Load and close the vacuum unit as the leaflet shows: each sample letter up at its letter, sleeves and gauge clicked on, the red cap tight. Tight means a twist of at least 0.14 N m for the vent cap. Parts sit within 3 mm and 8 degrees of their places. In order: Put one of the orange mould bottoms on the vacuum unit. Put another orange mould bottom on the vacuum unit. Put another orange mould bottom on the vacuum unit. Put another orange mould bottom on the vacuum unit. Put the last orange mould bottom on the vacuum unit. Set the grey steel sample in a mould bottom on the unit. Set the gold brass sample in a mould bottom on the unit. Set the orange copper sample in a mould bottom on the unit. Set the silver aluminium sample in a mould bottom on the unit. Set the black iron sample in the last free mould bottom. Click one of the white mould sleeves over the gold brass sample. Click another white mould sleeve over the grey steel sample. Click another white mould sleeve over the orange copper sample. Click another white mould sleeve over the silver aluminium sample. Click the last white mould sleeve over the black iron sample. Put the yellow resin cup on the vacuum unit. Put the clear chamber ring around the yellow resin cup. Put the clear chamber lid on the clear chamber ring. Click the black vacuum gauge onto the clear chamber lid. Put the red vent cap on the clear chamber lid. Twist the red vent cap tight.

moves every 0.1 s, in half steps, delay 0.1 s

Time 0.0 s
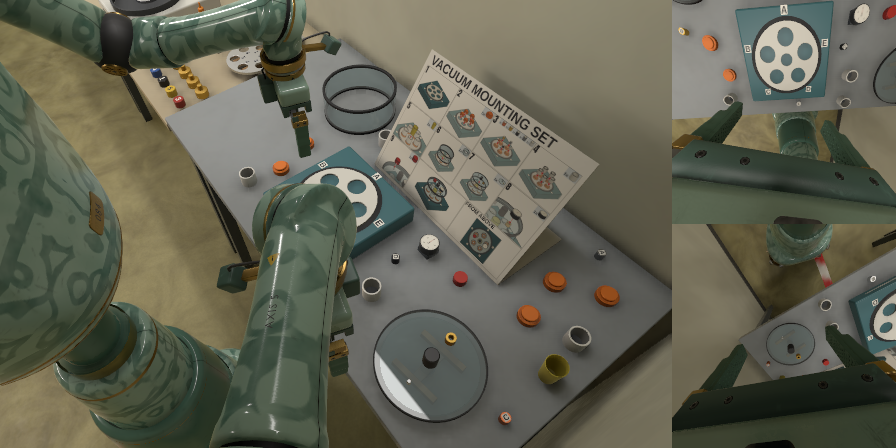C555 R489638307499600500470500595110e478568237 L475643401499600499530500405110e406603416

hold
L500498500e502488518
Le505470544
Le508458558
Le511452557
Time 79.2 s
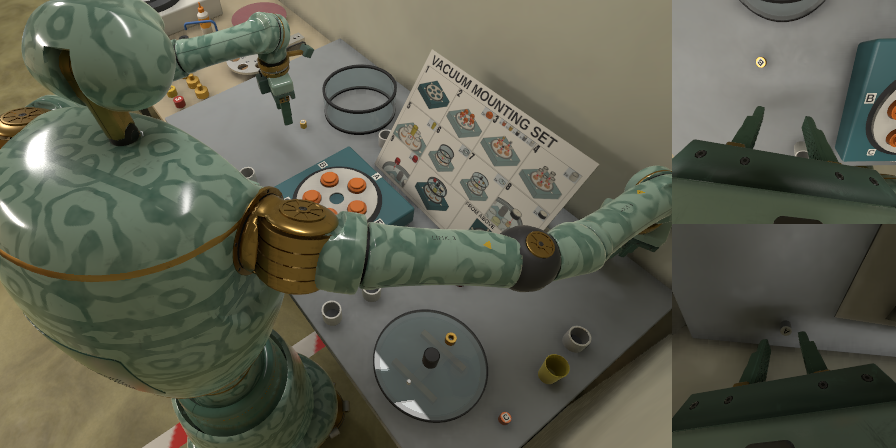C555 R628703373512598518417500555040e558640331 L460688465501600500534500406054e388644455

R499528504
R498524499
R499518497
R500510500
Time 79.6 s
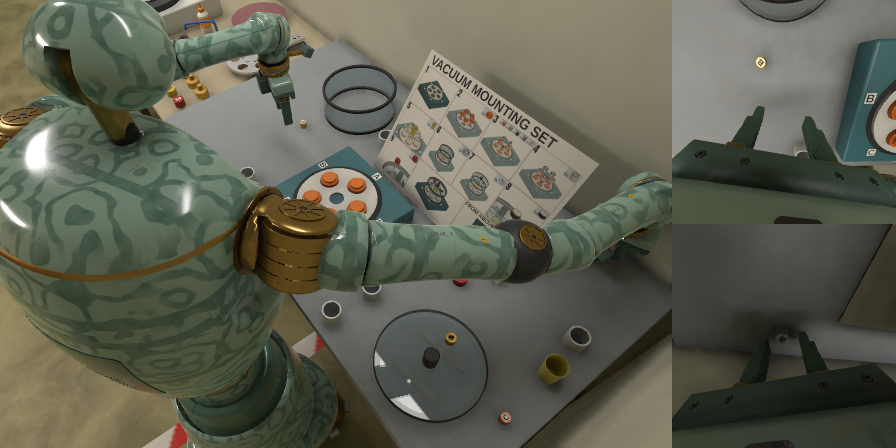C555 R628709375511598518417500555040e557643335 L460688465501600500534500406054e388644455

hold
hold
R498498499500500500460
hold
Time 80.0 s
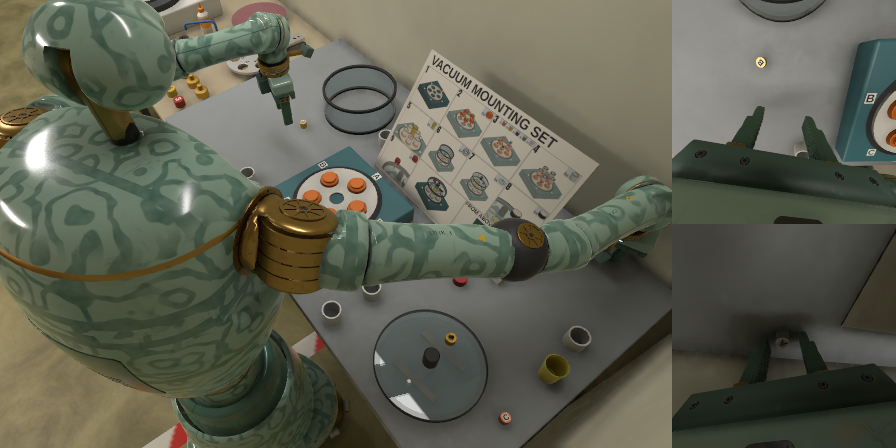C555 R628711375511598518417500555040e557643336 L460688465501600500534500406054e388644455

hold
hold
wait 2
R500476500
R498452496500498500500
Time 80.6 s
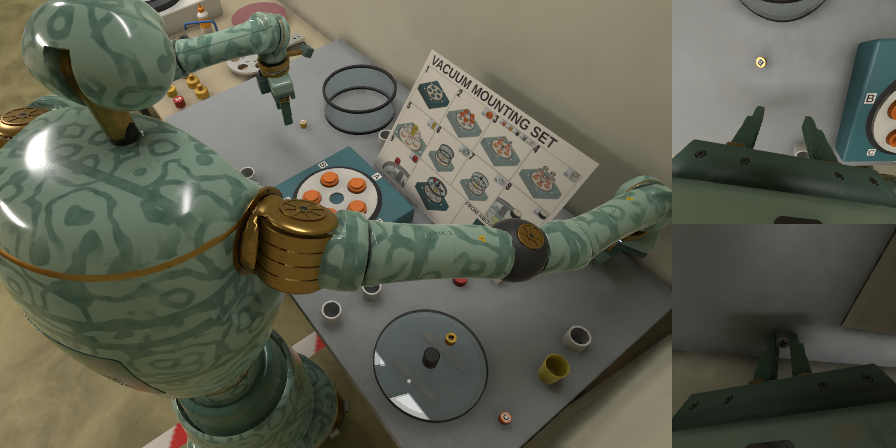C555 R628711375511598518417500555016e557643336 L460688465501600500534500406054e388644455

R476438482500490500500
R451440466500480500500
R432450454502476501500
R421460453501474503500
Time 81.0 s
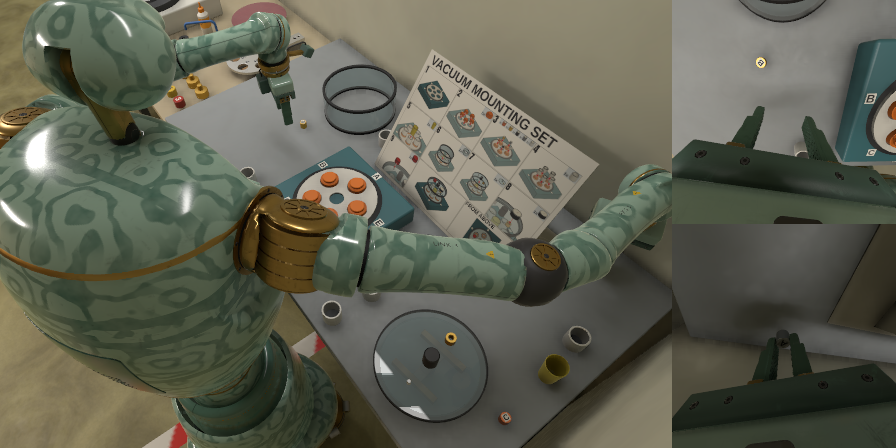C555 R624700371511598518413501549018e558638321 L460688465501600500534500406054e388644455

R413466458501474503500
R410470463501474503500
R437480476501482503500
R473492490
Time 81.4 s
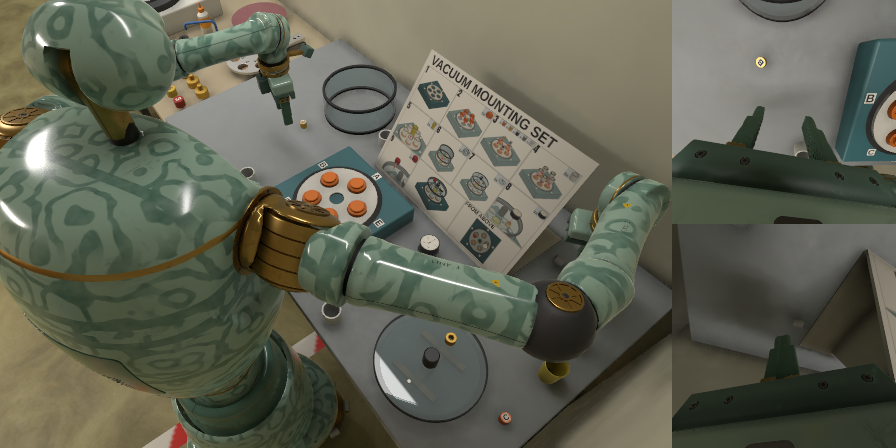C555 R606692363508598520405501533000e554624299 L460688465501600500534500406054e388644455

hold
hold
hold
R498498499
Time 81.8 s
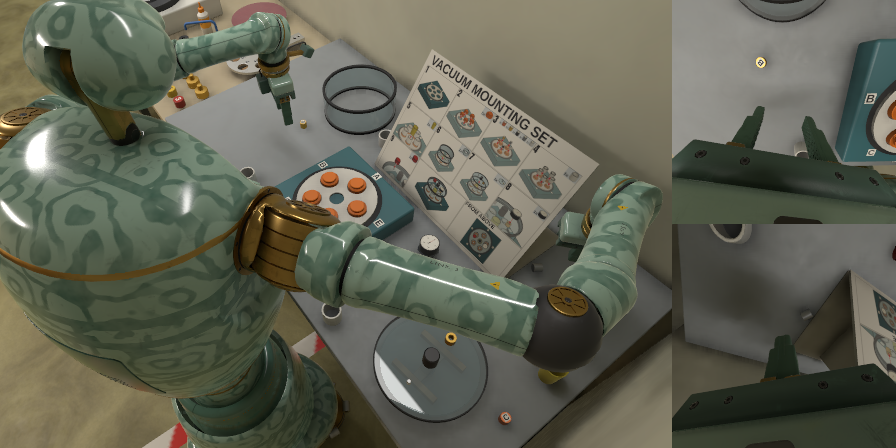C555 R603692361506598520404500529000e553621297 L460688465501600500534500406054e388644455

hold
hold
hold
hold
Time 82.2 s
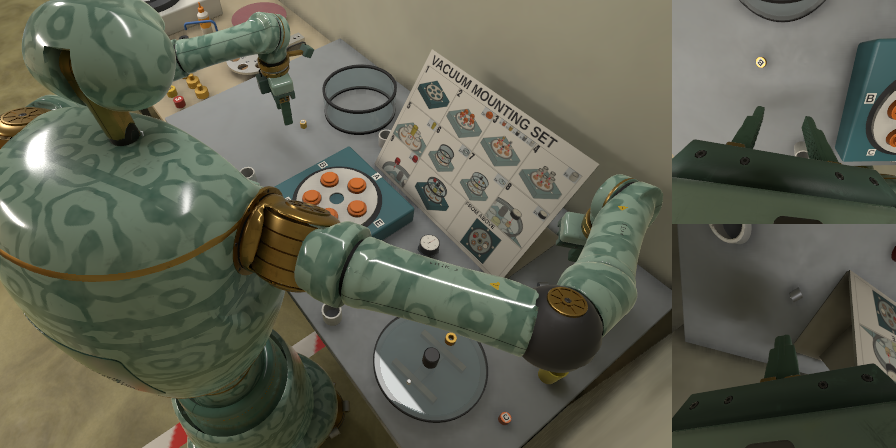C555 R603692361506598520404500529000e553621297 L460688465501600500534500406054e388644455

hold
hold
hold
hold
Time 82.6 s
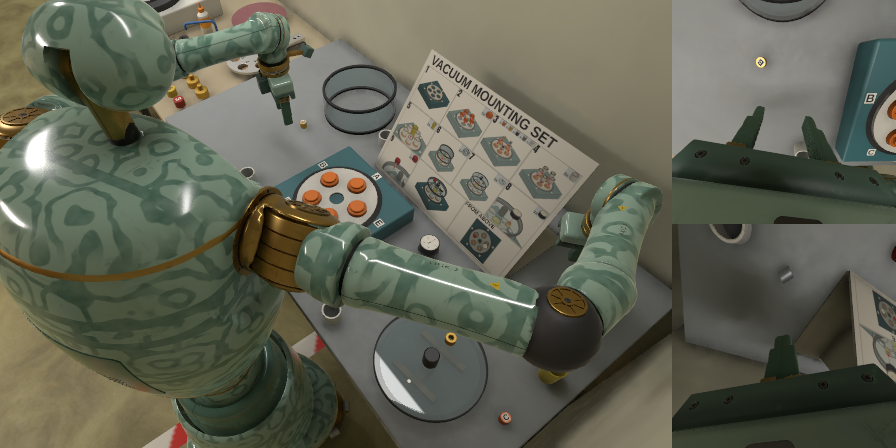C555 R603692361506598520404500529000e553621297 L460688465501600500534500406054e388644455

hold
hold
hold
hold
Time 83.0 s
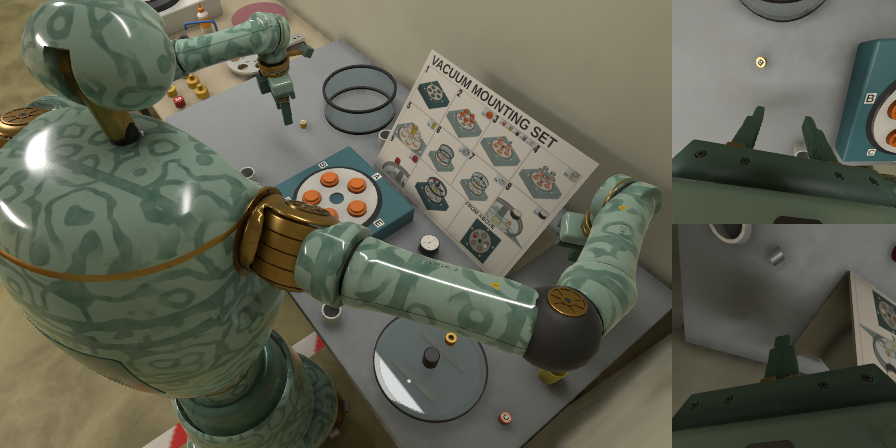C555 R603692361506598520404500529000e553621297 L460688465501600500534500406054e388644455

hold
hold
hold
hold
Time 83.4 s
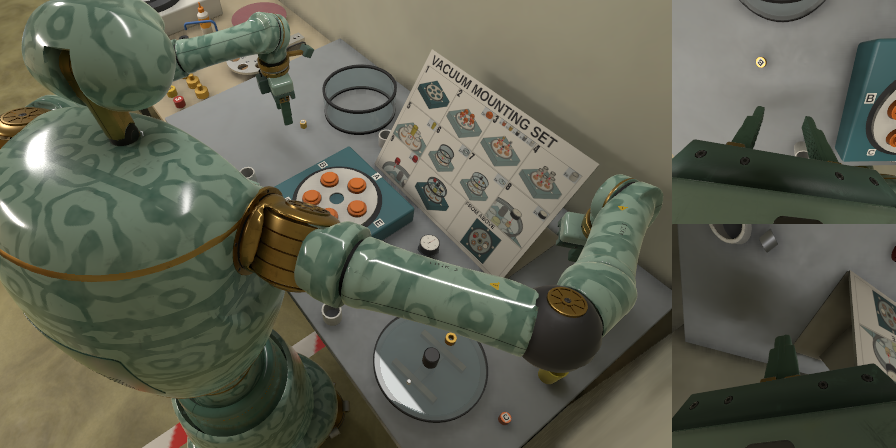C555 R603692361506598520404500529000e553621297 L460688465501600500534500406054e388644455

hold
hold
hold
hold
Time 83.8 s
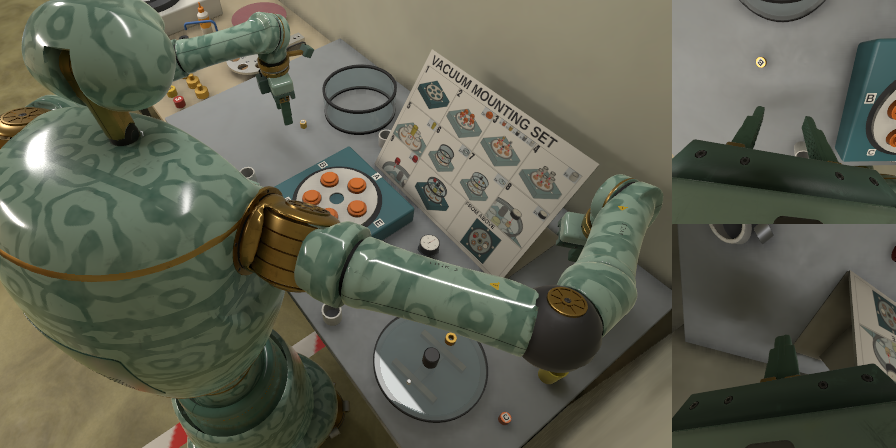C555 R603692361506598520404500529000e553621297 L460688465501600500534500406054e388644455

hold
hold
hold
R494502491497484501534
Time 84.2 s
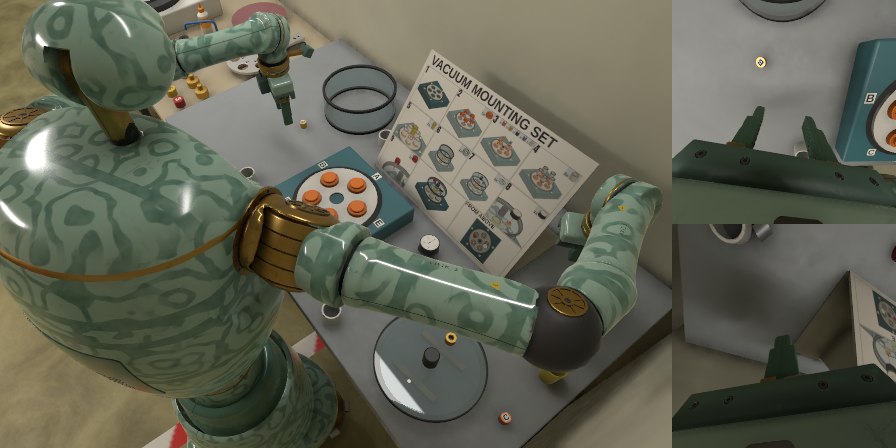C555 R603692361506598520404500529000e553621297 L460688465501600500534500406054e388644455

R490504482497468501500
R488504478497462501500
R488504478494462501500
R487504480494462501500
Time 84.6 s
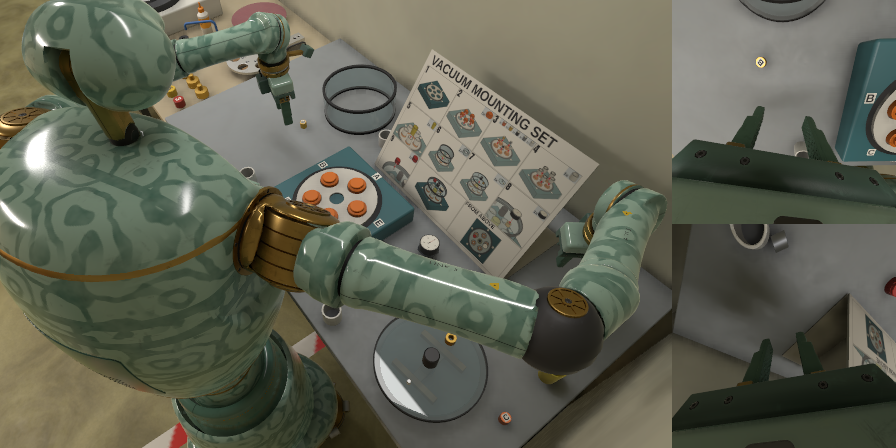C555 R601692358502598519400500508034e553620296 L460688465501600500534500406054e388644455

R490504479496462499500
R488502478496462499500
R488502478496462499500
R488504478496462499500
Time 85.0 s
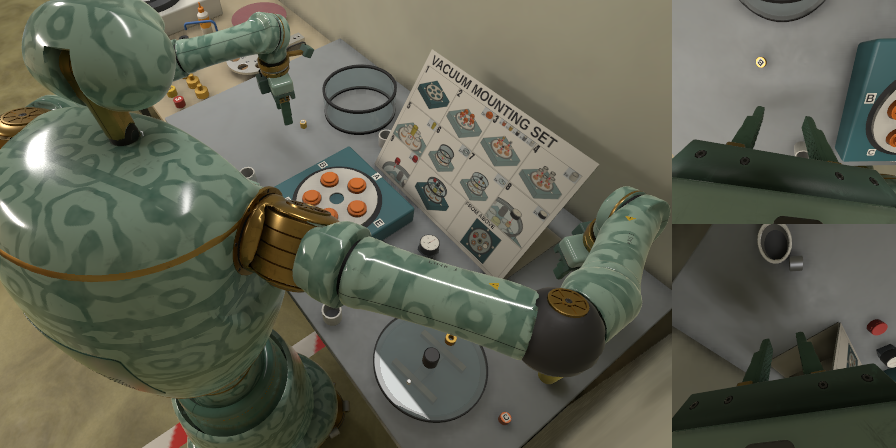C555 R599693354497599515402501480034e552619295 L460688465501600500534500406054e388644455

R488504478496462499500
R488502478494462498500
R491502477494460498500
R491502477497460498500
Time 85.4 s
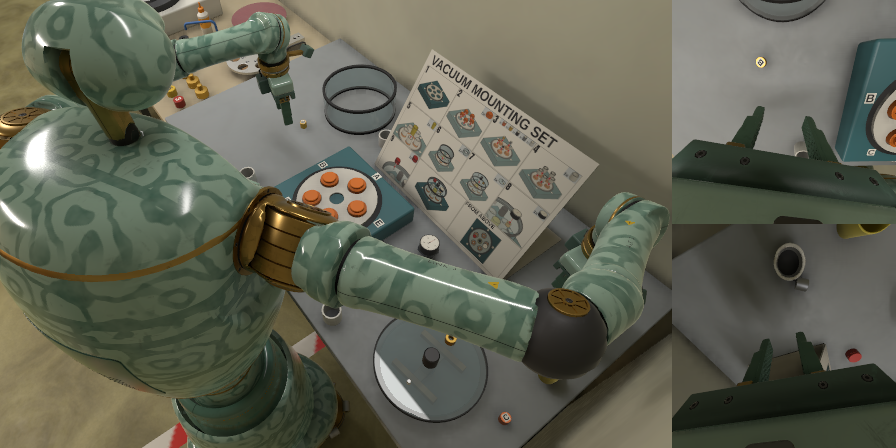C555 R597694349495599511412500453034e551617294 L460688465501600500534500406054e388644455

R491504477497462498500
R490502479497462498500
R490502479497462498500
R490504479497462498500
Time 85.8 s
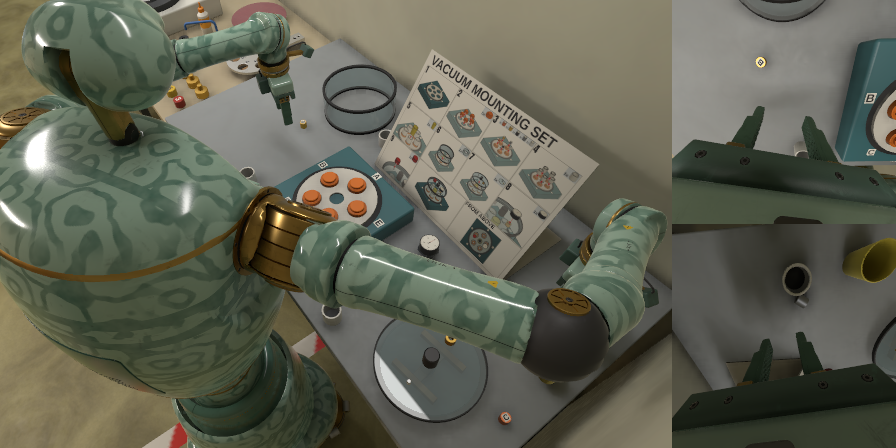C555 R595695345494600507429500429034e551615293 L460688465501600500534500406054e388644455

R491504477497462498500
R490504479498462496500
R490504479498462496500
R491504477498462496500e492492487
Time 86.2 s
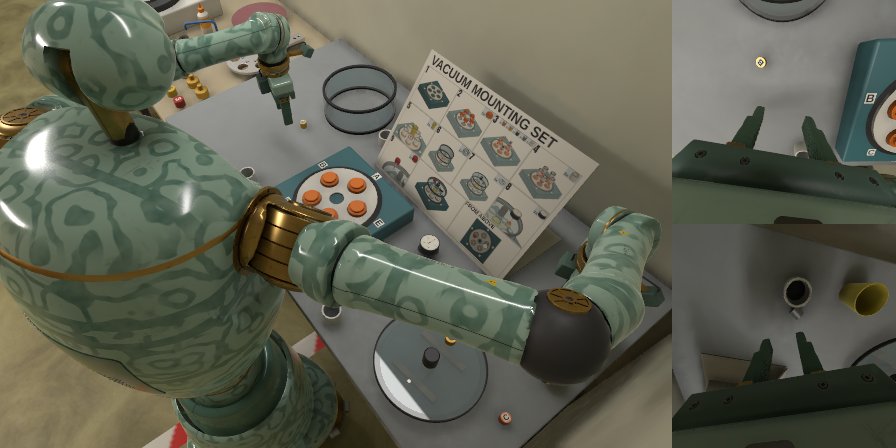C555 R593696340495600503452501412034e549612291 L460688465501600500534500406054e388644455

R493506478498462496500
R493506481498462496500
R491508480498462496500
R493510486501462496500
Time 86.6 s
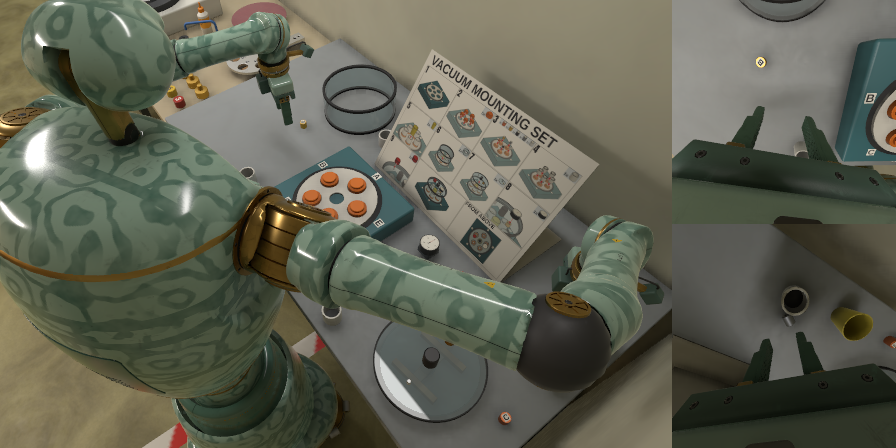C555 R591698336498600501478500402034e548610289 L460688465501600500534500406054e388644455

R493514488501464496500
R497516491499478497500
R499514497
hold
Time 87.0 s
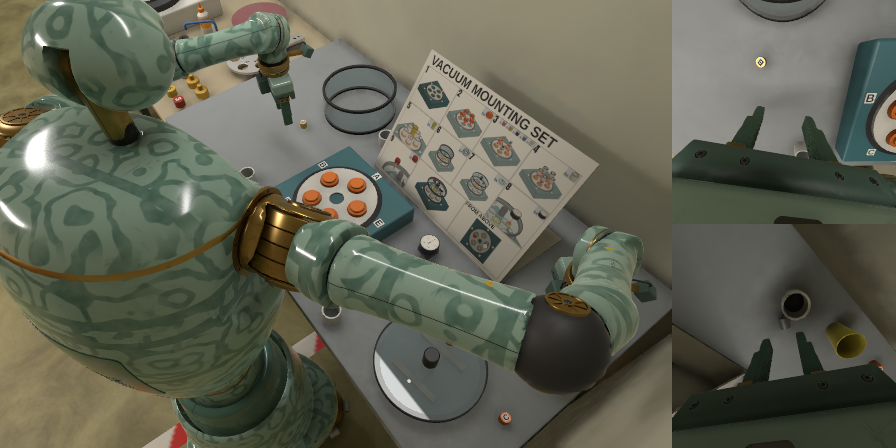C555 R590701334500600500499500400034e547609288 L460688465501600500534500406054e388644455

R500502500500500500500
hold
R498498499
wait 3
R505514496500500500496
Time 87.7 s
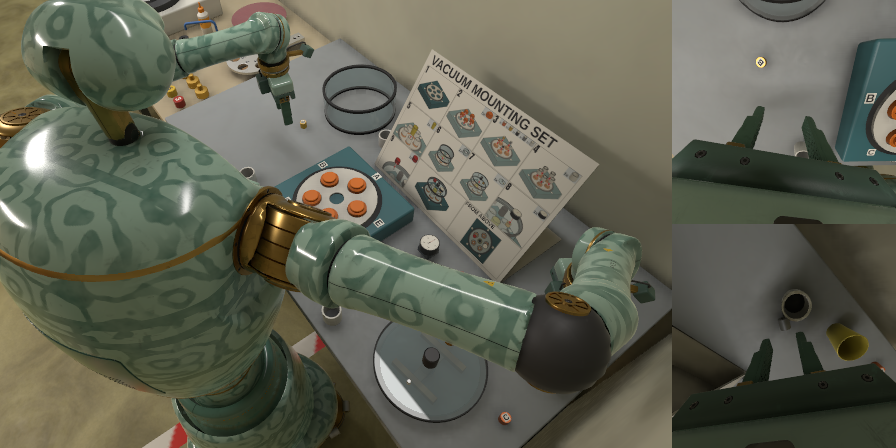C555 R590701334500600500499500400034e547609289 L460688465501600500534500406054e388644455

R507530493500502500500
R506538494
R501536498
R500528500
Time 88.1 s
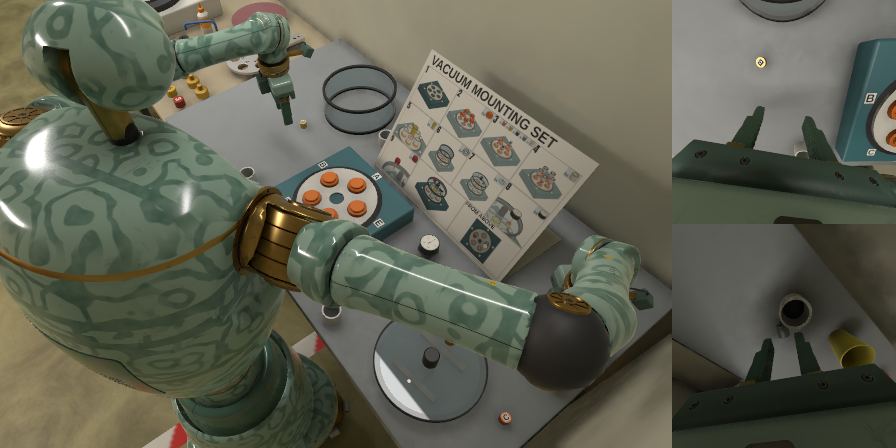C555 R592707333500600500498500400030e549612290 L460688465501600500534500406054e388644455

R500520500
R498510499
hold
hold
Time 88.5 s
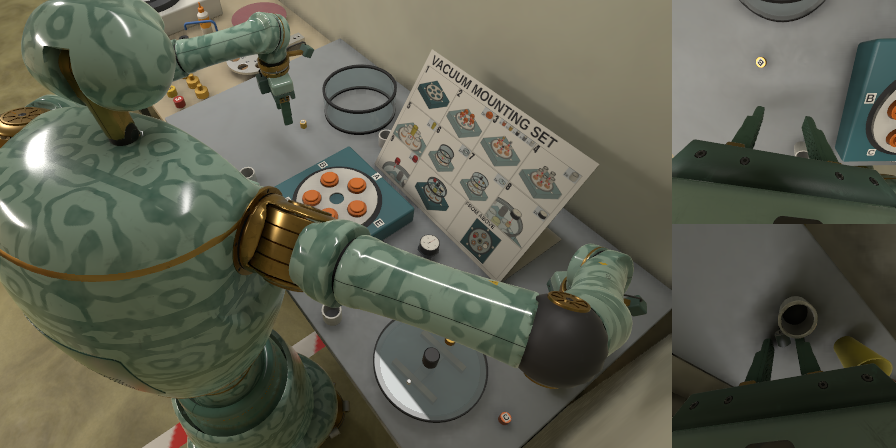C555 R592711333500600500498500400030e550615291 L460688465501600500534500406054e388644455

R500498500500500500470
hold
hold
hold
